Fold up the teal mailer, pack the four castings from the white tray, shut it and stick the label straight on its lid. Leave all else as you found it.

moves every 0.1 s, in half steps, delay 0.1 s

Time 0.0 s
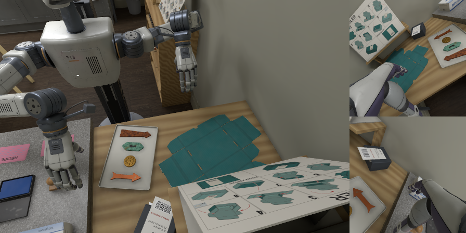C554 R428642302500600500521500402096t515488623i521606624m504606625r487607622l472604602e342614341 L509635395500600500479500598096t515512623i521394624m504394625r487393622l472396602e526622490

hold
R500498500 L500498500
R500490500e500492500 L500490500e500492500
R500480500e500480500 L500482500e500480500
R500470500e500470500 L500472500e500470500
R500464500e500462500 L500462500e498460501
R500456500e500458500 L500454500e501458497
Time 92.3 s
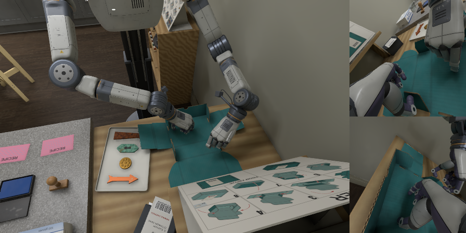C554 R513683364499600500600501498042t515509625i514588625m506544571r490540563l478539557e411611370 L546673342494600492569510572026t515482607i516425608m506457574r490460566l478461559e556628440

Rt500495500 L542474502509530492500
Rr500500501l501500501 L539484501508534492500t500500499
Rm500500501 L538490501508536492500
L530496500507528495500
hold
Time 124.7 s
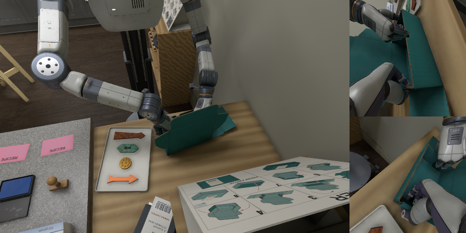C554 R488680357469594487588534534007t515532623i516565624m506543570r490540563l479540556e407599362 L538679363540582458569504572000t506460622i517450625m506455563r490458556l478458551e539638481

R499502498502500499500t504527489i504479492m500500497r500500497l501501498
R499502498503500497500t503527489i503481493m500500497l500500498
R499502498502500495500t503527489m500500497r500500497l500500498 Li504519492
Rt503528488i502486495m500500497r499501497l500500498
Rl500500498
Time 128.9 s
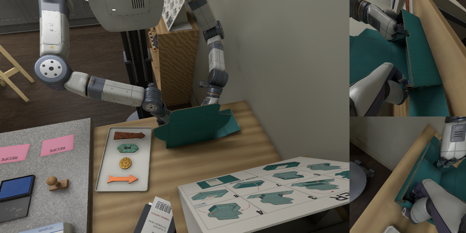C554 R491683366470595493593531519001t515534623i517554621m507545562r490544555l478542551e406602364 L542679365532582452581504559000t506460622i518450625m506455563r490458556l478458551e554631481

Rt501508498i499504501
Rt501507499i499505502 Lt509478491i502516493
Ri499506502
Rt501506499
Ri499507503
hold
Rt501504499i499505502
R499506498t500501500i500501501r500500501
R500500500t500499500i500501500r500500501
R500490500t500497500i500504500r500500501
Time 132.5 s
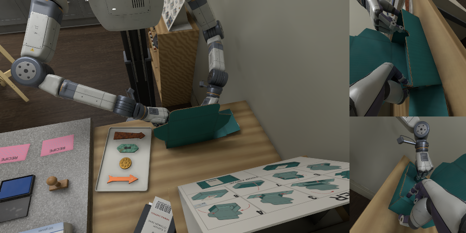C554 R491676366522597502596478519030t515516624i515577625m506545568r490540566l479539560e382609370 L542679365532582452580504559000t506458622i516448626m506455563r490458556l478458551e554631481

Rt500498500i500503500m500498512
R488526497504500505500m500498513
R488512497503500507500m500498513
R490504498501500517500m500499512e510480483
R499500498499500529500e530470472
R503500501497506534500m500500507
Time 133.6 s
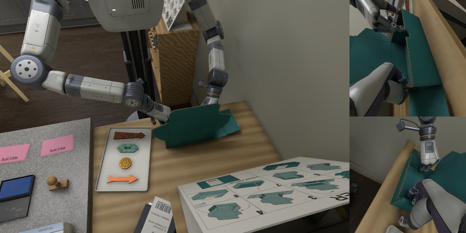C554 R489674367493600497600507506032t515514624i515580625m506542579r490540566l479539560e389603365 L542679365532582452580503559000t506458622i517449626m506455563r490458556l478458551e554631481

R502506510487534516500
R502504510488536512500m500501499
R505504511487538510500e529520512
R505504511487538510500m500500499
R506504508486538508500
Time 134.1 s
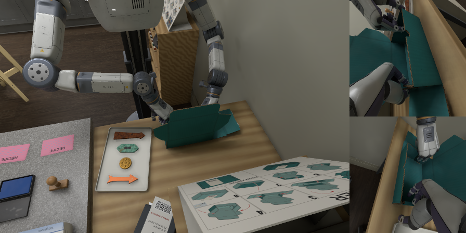C554 R488674369478597492595520477033t515514624i515580625m506543577r490540566l479539560e395607367 L542679365532582452580503559000t506458622i517449626m506455563r490458556l478458551e554631481

R507504506488538507500
R509504507487538505500m500500499
R509504505487538505500m500500498
R509504505488538507500
R508504503490538507500
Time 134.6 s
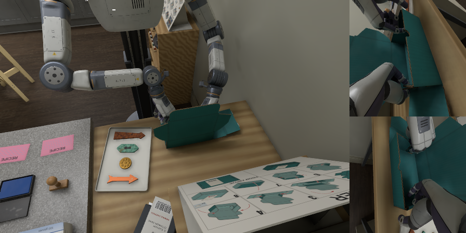C554 R489675371470595490582521447033t515514624i515580625m506543576r490540566l479539560e403613371 L542679365532582452580503559000t506458622i517449626m506455563r490458556l478458551e554631481

R510504504490538507500e547514519
R510506502490538507500e547512519
R509504501492538506500
R508506499493540505500
R509504496495540504500
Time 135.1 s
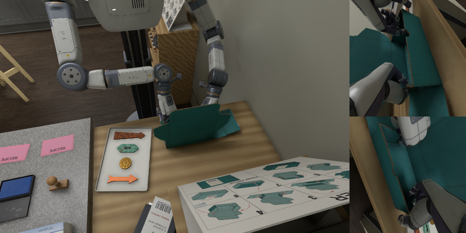C554 R491675372462592494559519422033t515514624i515580625m506543575r490540566l479539560e413617376 L542679365532582452580503559000t506458622i517449626m506455563r490458556l478458551e554631481

R511504495495540504500
R509506490495538504500
R508506483495538504500
R504508479496532502500
R502508480496524502500
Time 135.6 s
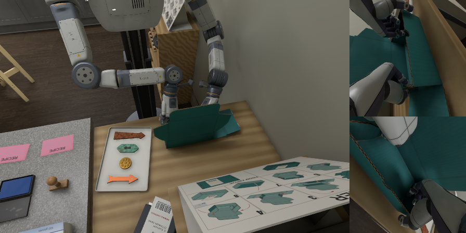C554 R493676371459591503530517406033t515514624i515580625m506543575r490540566l479539560e423620381 L542679365532582452580503559000t506458622i517449626m506455563r490458556l478458551e554631481

R499508483
hold
R499504494500502500500
hold
Rt502503501
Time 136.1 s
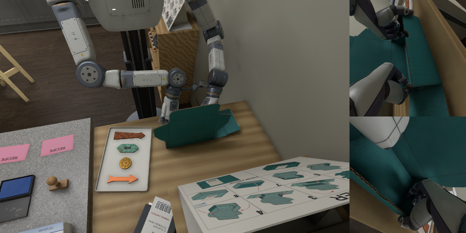C554 R493677368459591506519515403035t514512624i515580625m506543575r490540566l479539560e425620383 L542679365532582452580503559000t506458622i517449626m506455563r490458556l478458551e554631481

R499504494
R500506489
R501508487t502504500
R501516487t501504500
R502522488
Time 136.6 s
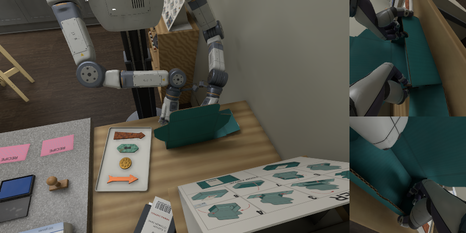C554 R493677368459591506519515403034t515512625i515580625m506543575r490540566l479539560e425620383 L542679365532582452580503559000t506458622i517448626m506455563r490458556l478458551e554631481

R501528493503498501500e502500499
R500532496i499502501r499501502
R498536496t502505500
R498540496t502506500
Rr498501503
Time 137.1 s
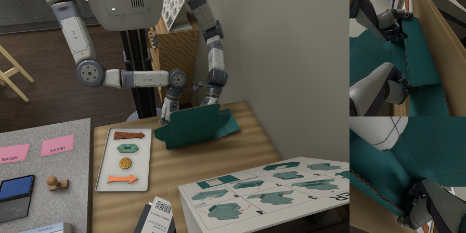C554 R493677367459591503519512402035t515511625i515579626m506543575r491539564l479539560e426619382 L542679365532581452580503559000t506458622i517448626m506455563r490458556l478458551e554631480

Rt502507500
hold
Rt502508499i500503499r498502503
Rt502507499i499504499r498502504 Lt508481492i503517493
R500528500513496499500i499505499 Lt504491497i501508497
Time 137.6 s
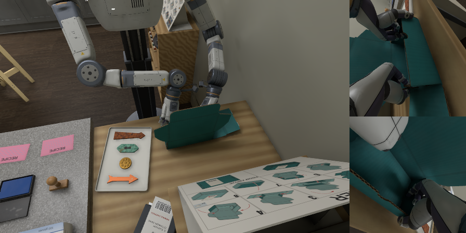C554 R493678367460591502519510402035t515512624i515580626m506543575r491540565l479539560e426620382 L542679365532581452580503559000t506458622i517448626m506455563r490458556l478458551e554631480

R500514504514492492500r497502504 Lt500501500i500499500
R502498506515488483500t502506500 Lt500503500i499498500
R505486507512484477500t501505500i500499500r498502502 Lt501505500i500496500
R505478507508484477500i501498500 Lt504513501i498485500m500500502r500502502l500501501
R501470508503484477500t499501500 Lt507528501i498476499m500500504r500502506l501502505
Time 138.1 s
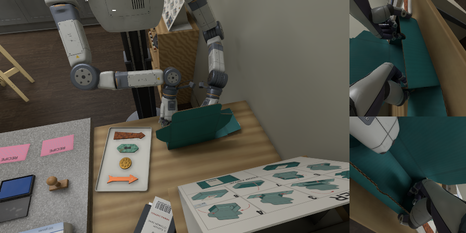C554 R494676368470595503527512404031t517517624i515583625m506543575r488542569l479539560e420621381 L542680365532582453581503559000t506463622i517445626m506455563r490458556l478458551e554632481

R499468507501482476500t498496500i500498500r501499499 L498484505t507535501i499467499m500501504r500500505l500501504
R497468503501478478500t499495500r501499498 L497466508t505538500i499464499m500501507r500500504l501502504
R497474497500478480500t499495500 L498454510t503526499i501473499m500501507r500500502l501502503
R496476495501478482500e453486481 L498450510t502515499r500500502l501501503
R497482497501480487500r501499499e457486481 L502454510501498502500i501494498m500500503r500500502
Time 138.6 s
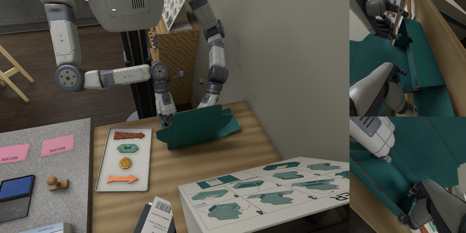C554 R495669368487599500544506410034t515513624i515581625m506543575r489541567l479539560e408620377 L542674366532582453581503559066t514509624i515398625m506457572r490459562l479461557e555630482

R497486497502480488500 L507458510504494505500r500500502
R497490497501480491500 L514466513508488509500r500500502l500500502
R496490495501480491500 L523472512511482515500r500500502
R497494493501478491500 L530480513512476519500
R496494491501476491500 L531482513515474520500r500501501e495502498
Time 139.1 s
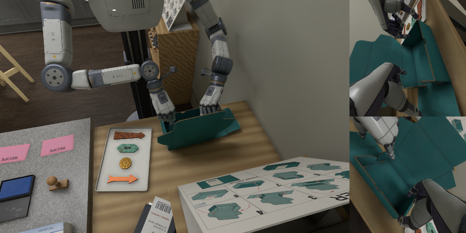C554 R494666368495600499557502418035t515512624i515581625m506543575r490540567l479539560e400617374 L544665369530586459576504565070t515512623i516398625m506457574r490459565l479461559e557629484

R496496491499472492500 L534484514516474522500e496502495
R495496489499470494500 L534484514516474522500
R495498489499466494500 L534486514515474520500
R497498488499464494500 L536484513515474520500
R496502486499462494500 L537484515516472522500
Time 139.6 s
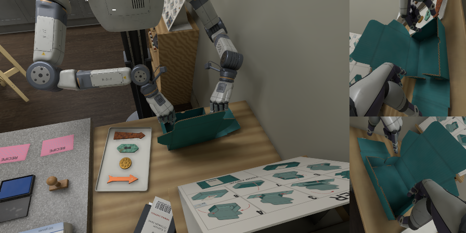C554 R494664365502600499577498436035t515512624i515581625m506543575r490540567l479539560e391613371 L553661373521595477558507581070t515512623i516398625m506457574r490460566l479461560e557629483

R496504486499462494500e474466479 L537484517518472523500
R496502484499464494500 L538486519518470523500
R496502486499466494500 L542490521516470522500
R497502488498468496500 L541496524513470521500
R497502488498470496500 L537502526512470519500
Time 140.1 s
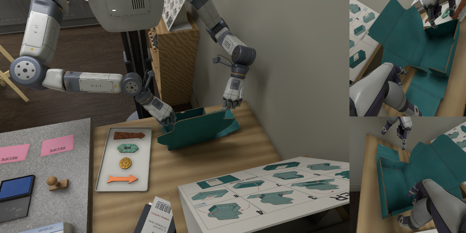C554 R493665362507600499592493462035t515512624i515581625m506543575r490540567l479539560e385605367 L561658378506600494535504594070t515512623i516398625m506457574r490460566l479461560e559628482

R497504488498468496500 L531508528511472517500
R497504488499466494500 L530516531508474514500
R496504486499464494500 L527524534505474513500
R496506486499462494500 L528530540503472512500
R496508486498464494500e524434470 L530538546503470512500
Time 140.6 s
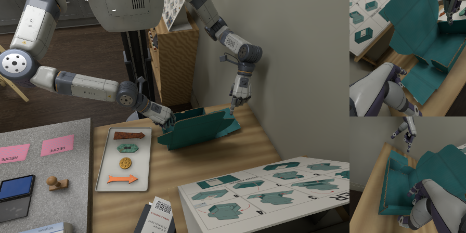C554 R492666359511599500599489489035t515512624i515581625m506543575r490540567l479539560e385596362 L569661386493600501512500599070t515512623i516398625m506457574r490460566l479461560e557628486

R496508486498466496500e525448476 L533542547503468512500e462510533
R497510488498474496500e517476489 L532542545504468514500e462512527
R499514492500478496500e504502500 L530542544503470512500
R498518496500484496500e499524509 L521546534504476509500
R497522499501486493500e495534513 L511552521502486506500
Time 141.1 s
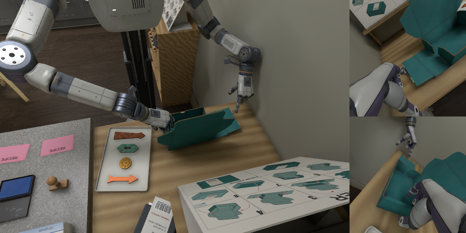C554 R492668356515599502598485513035t515512624i515581625m506543575r490540567l479539560e389587357 L576671397482598500487498599070t515512623i516398625m506457574r490460566l479461560e549630494

R497532499501490493500e492552521 L503558507501494502500
R497544499502490490500e493564529 L498560501
R498540501501492493500e496554526 L497544499
Re497528514
L500506500
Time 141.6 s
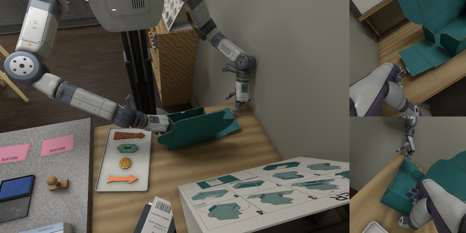C554 R492675356521598504596479521035t515512624i515581625m506543573r490540567l479539560e388598362 L576683398481598500483497598070t515512623i516398625m506457574r490460566l479461560e544632494

hold
Rm500500501 Li499495499
hold
Rm500500502 Li499495498
L498500501
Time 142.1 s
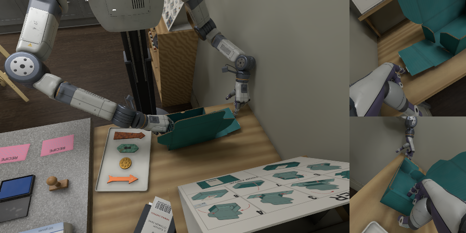C554 R492675356521598504595479521035t515512624i515581625m506543573r490540567l479539560e387599363 L576683398481598499483497598072t515512623i515394623m506457574r490460566l479461560e544632494

L496498502i500500501
Rm501500503
L500498500i500503501
hold
Rm500501503 Li500499500
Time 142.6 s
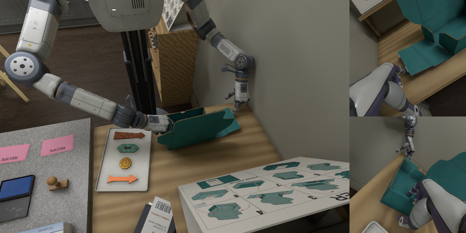C554 R492675356521598504595479521035t515512624i515581625m507543574r490540567l479539560e387599363 L576683399481598500483497598071t515512623i515396624m506457574r490460566l479461560e544632494

R499508498t500504500i500496500m499501502 Lt500497501i500503501
R502508495501496502500t500505500i500495500m499500501 L492498497500496500500t500489501i500512501
R506508489501494502500t500505500i500495500 L482494493502494499500t500489501i500511501
R506508489501494502500t500504500i500495500m500500501 L481484491500502496500t500488500i500511500
Rt500504500i500496500 L491470489501516491500t500489500i500510500
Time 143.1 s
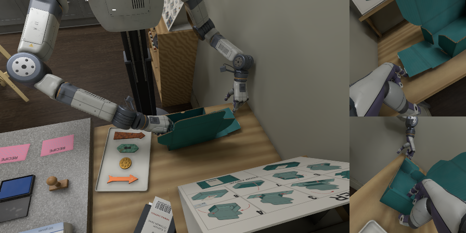C554 R492675355521598504595479523028t515517624i515576625m506543573r490540567l479539560e388600363 L574682398481598500480497598054t515501625i515408626m506457574r490460566l479461560e542633495

Ri500496500 L497458488498530486500t500488500i501511500
Rt500504500i500496500 L496448484495536483500t500487500i501511500
Rt500504500i500496500 L492446482492540486500t500489500i501510500
Rt500504500i500496500 L489446479490540491500t500497500i500504500
Rt500504500i500496500 L483450475490540491500t501490499i501511499m500500498r500499498l500499498
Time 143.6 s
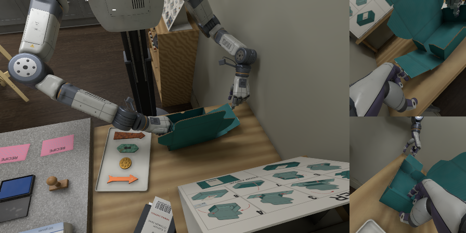C554 R493675355521598505595479524019t515522624i515570625m506543572r490540567l479539560e389601363 L572671395493600499506502600030t515484624i515423626m506457574r490460566l479461560e549629495

Rt500504500i500496500 L476452473489540489500t501482497i502518496m500500497r500500497l501500497
Rt500504500i500496500 L467456468488540492500t501478496i502521495m500500497l501500497
Rt499504500i500496500 L461462464488542498500t499504501i499492501m500500502r500500502l500500501e525494472
R501510497t499504500i500496500 L454474463491542504500i498482503m500500502r500500502l500500502
R501516497t499504500i500496500 L446484460492542506500i497476504m500500502
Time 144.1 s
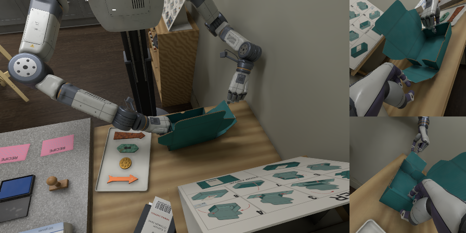C554 R493675355521598505595479524012t515527624i515566625m506543572r490540567l479539560e389601363 L566661389497600491536509593003t516467622i517443622m506457571r490460564l479461557e557625492

R501520497t500504500i500495500 L441496458492542506500i499483501m500500501r500500501l500500501
R499524498t500504500i500495500 L440504456492542506500i500489501
Rt500504500i500495500 L439508454492542508500
R497524497t500504500i500495500 L439508454492542508500i500498500
Rt500499500i500495500 L444516456496542506500i500502500
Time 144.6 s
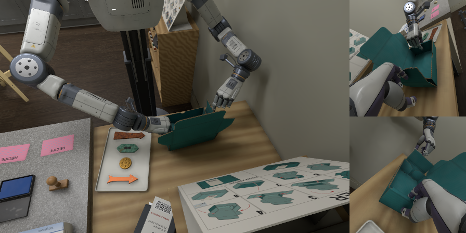C554 R493676355521598504595478524003t515533624i516558626m506543570r490540567l479539560e389602364 L550659379488598486567518572030t514481625i515416626m506457574r490460566l479461559e561626480

Ri500495500 L455524460499542503500i500503500
L467534462501542502500i501501500
Rt501509498i501493497m500500504r500500499l500500499 L475542467501542502500i501499500
Rt502517495i503486494m500500501r500500497l500500497 L487546475501540502500
Rt503524492i504480490m500501499 L499544483500536500500i500498500
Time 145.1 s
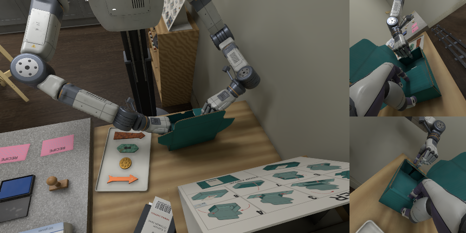C554 R493676355521598504595478524001t515533624i516554626m507543569r490540566l479539559e389602364 L541665371481598491588521544026t515481625i515424626m506457574r490460566l479461560e562628464

Rm500501498r500500497 L509536492502524499500i500499500
Rm500500498r500500497l501501498 L512528497
Rm500500498r500500497l501501498 L507528497503502488500i499502500
Rt502522492r500500497l501501498 L502532495509500475500
Rm500499498r500500497l500500498 L497532493513500464500i500505500
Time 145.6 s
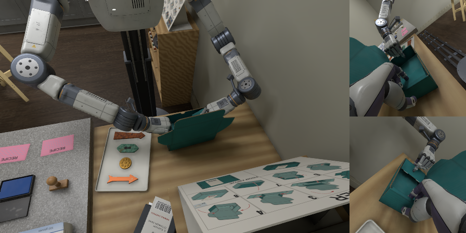C554 R493676355521598504595479524000t515535624i516553625m506546566r490540562l479540556e390601364 L542672370481598494593520531028t515481625i515421625m506457574r490460566l479461560e562627456

L494528492514498461500
Ri504480491r500501497l500500498 L492522492514498461500i501505500
L491522495514498461500
Rt502520493i504480491m500499499l500501498 L491522495512500462500m500500501
L493518494512500462500m499500501
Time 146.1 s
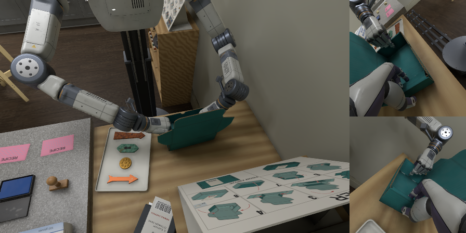C554 R493677355521598505595479524000t515535624i516554625m506546564r491541558l479540553e390602364 L541678370515599505594484531025t515481625i515425625m506457574r490460566l479461560e562626452

Rr499501499 L496512495508500473500m500500501
hold
L501504497
Rm500499499r500501499l500501499
hold
L503504497t501494500
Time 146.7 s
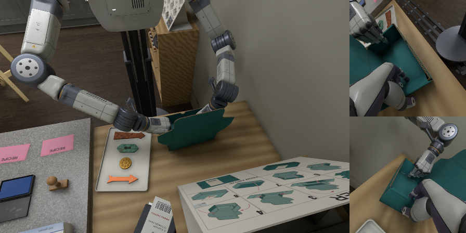C554 R493677355520598505595479524000t515535624i516554625m506546563r490542556l478542551e390602364 L540680369529595509590469530025t515481625i515426625m506457575r490460566l479461560e561626448

L505504496502498499500i499500500
L507502497t500494500
L507502497500498500500t500499500i500501500
L507502497t500494498i501509498m500500499r500500499l500500499
L507504497t500494498m500500497r500500498l500500498
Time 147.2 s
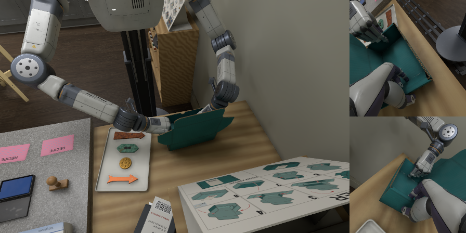C554 R493677355521598505595479524000t515535624i516554625m506546563r490542556l478542551e390602364 L541680369529595510590469531020t515475625i515425626m507457575r490460566l479461560e561626448

L508502499i501509499r500500497
L508502499m500500497
L509502501l500499499
L509504501
L509502501
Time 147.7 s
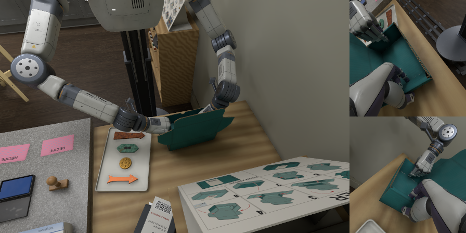C554 R493677355521598505595479524000t515535624i516554625m506546563r490542556l478542551e390602364 L542680369529595510590469531013t515470623i515427625m507457571r490460563l478460557e562626449

L509502501t500499500
L509504501
hold
hold
L509506501
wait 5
L506502499500500504500
L504498498498500510500
L504498498495500515500
L506496498495500515500t500497500i500507499
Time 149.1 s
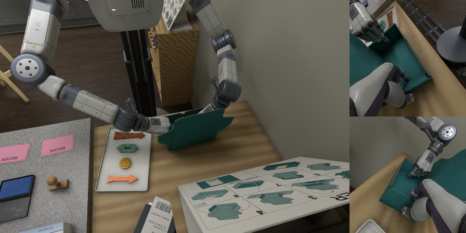C554 R493677355521598505595479524000t515536624i516554625m506546563r490542556l478542551e390602364 L542679369526596509591472531013t515470623i515428625m507456571r490460563l478460557e562626449

L506498499497500512500t500495499i500507499r500500499e496504510
L508498499496498510500t501493499i501507499m500500499l501500499
L508502499t501491498i501508498
L511502500t501489497i501509498m500500498r500499499
L511504500501500502500t501488497i501510498r499499499l500500499
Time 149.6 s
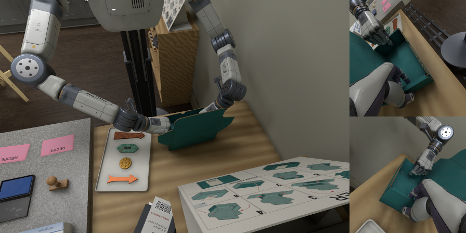C554 R493677355521598505595479524000t515536624i516554625m506546563r490542556l478542551e390602364 L542679369517598505593482532010t515469624i516433625m506456571r490459562l479460556e561627452

L512504502t501487496m500501498r499500498
L511506500502500499500t501486496i501512497m500501498l500500499
Lt501485495i501514496r500500499l500500499
L511506500501498497500t502484495i502515496m500501498r500499499
Lt502483495i503516496l500500499
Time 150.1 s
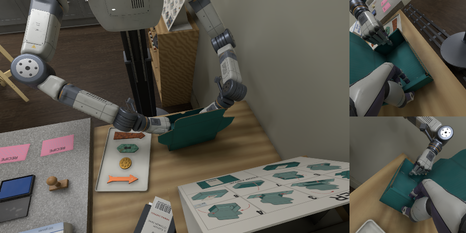C554 R493677355521598505595479524000t515536624i516554625m506546563r490542556l478542551e390602364 L542679370517598505593482532010t515468623i515433625m506454570r490459560l479460555e562627451

Lt502482494i503517495r500499499
Lt502482493i502519494m500501498r500500499
Lt502481493i502520494r500500499l501499499
L506506499503500497500t501490497i501510498m500500499
Rt502518494i504478490r500501500 L501504497506500489500t500500501i501500500m500500501r500500501l500500501
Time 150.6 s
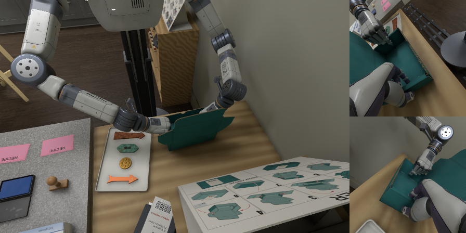C554 R493677355521598505595479524000t515536624i516554625m506546563r490542556l478542551e390602364 L542679370518598505593481532009t515467623i515433625m506454569r490458559l478460554e562627452

L498506494507498482500t500502500i501498500m500500501r500500501l500501501
L495508493508498477500t500504500i501496500
L493510494510500476500t500510499i500493500m500501501r500500502l500501501
L493508494510500476500t500512500i499493500m500502503l500500502
L494506496506500484500i499494500m500502503
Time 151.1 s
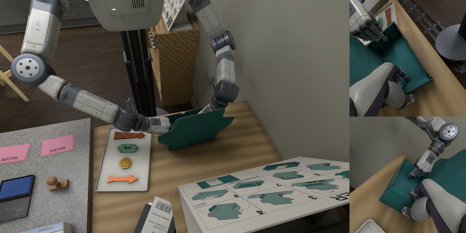C554 R493677355521598505595479524000t515536624i517554625m506546563r490543556l478542551e390602364 L542679369533594511588465531020t515475624i516425625m506454570r490458561l478460555e561626448

L498504496503500492500t500504501i499497500m500501503r500500502
L501504497501500497500i499497500m500501502r500500502l501500502
Lr500500502
Lt500499500r500500502
Lt500493499i500504500r500501502l500501502
L501506497t500491499i500507500m500500499r500501500l500501500
